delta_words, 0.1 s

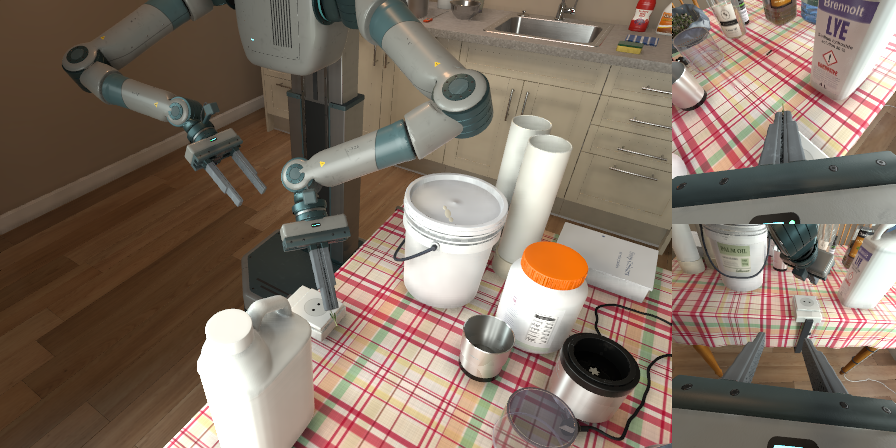R -203 580 904, 63 54 -56, -67 0 -74, 60. L -10 641 610, 22 65 -73, -95 -1 -30, 1. Camera 736, 0 59 80, 100 0 0

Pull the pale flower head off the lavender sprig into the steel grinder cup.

R right 0 L left 1 down 14 near 38 ccw 11 tipright 1 close 1
